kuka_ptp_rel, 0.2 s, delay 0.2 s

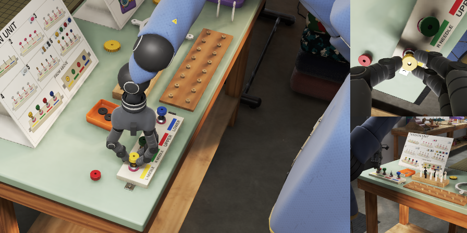R joints 128 -4 -110 110 -55 27 -10, 537 239 930, 0 0 -100, -81 -59 0, 15, tips 0 -21 177, 15 18 178, -15 16 178. Torso joints 544. Base. Camera -86 1071 2071, 37 -62 -69, -82 -56 6

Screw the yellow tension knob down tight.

PTP_REL {A1 -1.86, A2 0.55, A3 1.86, A4 -0.38, A5 -2.84, A6 -0.50, A7 20.69}
GRIP(0.6)
